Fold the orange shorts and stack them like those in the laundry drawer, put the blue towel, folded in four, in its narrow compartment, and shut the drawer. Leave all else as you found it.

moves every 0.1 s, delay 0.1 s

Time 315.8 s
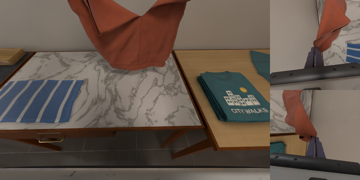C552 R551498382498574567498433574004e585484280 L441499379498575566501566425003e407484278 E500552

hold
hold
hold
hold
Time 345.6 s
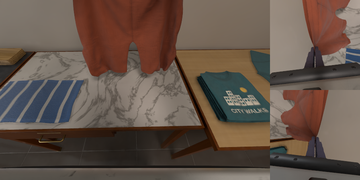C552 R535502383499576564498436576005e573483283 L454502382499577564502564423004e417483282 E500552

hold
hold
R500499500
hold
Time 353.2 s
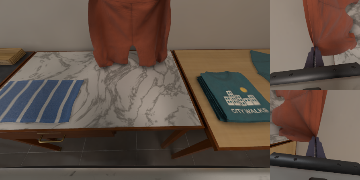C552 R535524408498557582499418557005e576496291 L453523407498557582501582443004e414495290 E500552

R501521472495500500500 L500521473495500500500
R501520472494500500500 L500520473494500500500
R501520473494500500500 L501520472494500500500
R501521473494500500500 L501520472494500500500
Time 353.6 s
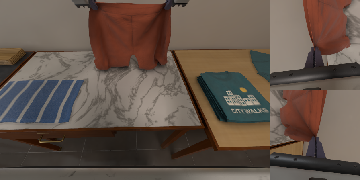C552 R535532396498563578499422563005e584494287 L453532395498563578501578437004e406494286 E500552

R501520472494501499500 L500521472494500500500
R501520472495501499500 L500521472494500500500
R501521472495500500500 L500521472495500500500
R501523473494500500500 L501523473495500500500
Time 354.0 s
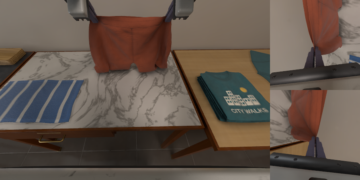C552 R535542384499568573499427568005e590493284 L453542383499569573501573431004e400494282 E500552

R501526473494500500500 L501526473494500500500e492500495
R501528474494500500500 L500528474494500500500
R501529474494500500500 L500528473494500500500
R501529473495500500500e507502496 L500529473494500500500
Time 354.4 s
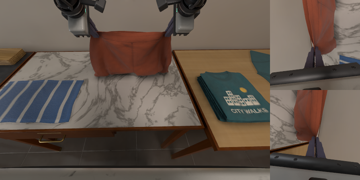C552 R536553373498574567499433574005e595494282 L454553371499574567501567426004e396495280 E500552

R500529473495500500500 L501529473494500500500
R501528473494500500500 L500529473495500500500
R501528473494500499500 L500528473495500500500
R501529473495500499500 L501528473494500500500e496504499
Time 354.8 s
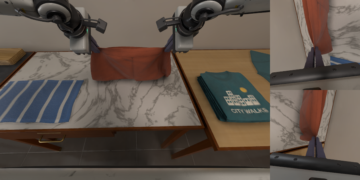C552 R536565361498579561499439579005e598496280 L454566359499579562501562421004e392498279 E500552

R501529473494500500500 L501529473494500500500e498503500
R501529473494500500500 L501529474494500500500
R501528474495500500500 L500528474494500500500
R501528475495501500500 L500527474495499500500
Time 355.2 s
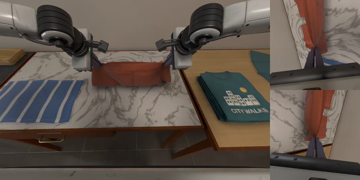C552 R536578349499583555498445583005e601499280 L454578348499583555501555417004e390500279 E500552

R501527476495501500500e501505502 L500527475496499500500
R500526476495500500500e500504502 L500526477496500500500
R500525477496499499500 L500526477495500500500
R501525477496500499500 L501526477495500500500
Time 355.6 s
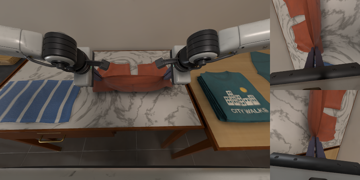C552 R536591338499587549498451587005e602502282 L454591336499587549502549413004e389505280 E500552

R501526477496500500500 L501526477496500500500
R501526477496500500500 L500525477496500500500e500508504
R501525477496500500500 L500525477496500500500e500507504
R501525477495500500500 L501526477495500500500e499510505
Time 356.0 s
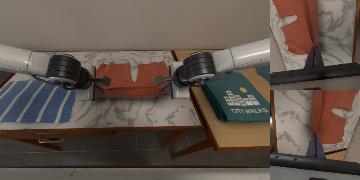C552 R536601329499589545498455589005e602506283 L454601327499589545502545411004e389508281 E500552

R501526477495500500500e503520505 L501526477495500500500e497521505
R500526477496500500500e504524505 L500525477496500500500e495524504
R500526477496500500500 L500525477496500500500
R501522480497500500500 L500522480497500500500
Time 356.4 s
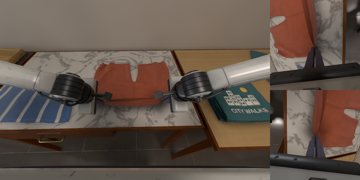C552 R536612319499592539498461592005e603514285 L455612317499592540502540408004e388516284 E500552

R501518485498500500500 L500518485497500500500
R501515488498500500500 L500516488
R500514489498500500500 L500515488498500500500
R500515488498500500500e503519501 L500515488498500500500e497518500
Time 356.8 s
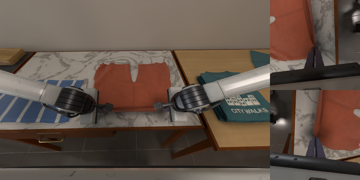C552 R537620313499593536498464593005e603520287 L455620311499593536502536407004e389521285 E500552

R501515488498500500500e504521500 L500514489498500500500e495520498
R501510492e502512500 L500510492e498512499
R500504497e498503501
Re500501500 L500501499
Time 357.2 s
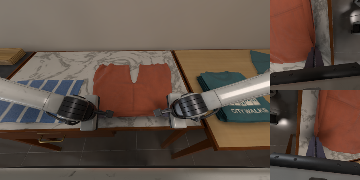C552 R537625309499594535498465594005e604526287 L455625307499594535502535406004e388528286 E500552

hold
hold
hold
R500500500499500499510 L500500500499500500510
